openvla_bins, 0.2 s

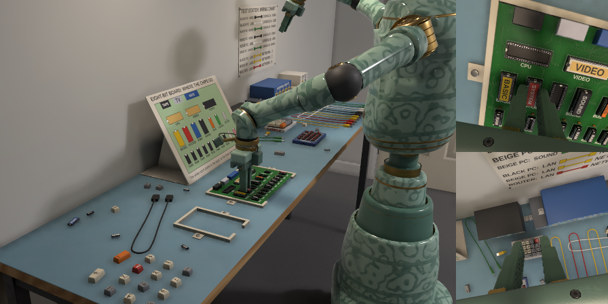R 234 -521 1891, -37 78 51, 47 -31 82, 22. L 52 101 1324, -2 94 35, 47 -30 83, 14. Base. Camera 574, 0 -94 -34

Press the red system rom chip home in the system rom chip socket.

128 128 128 128 128 128 50 128 121 125 128 128 128 0 128 128 128
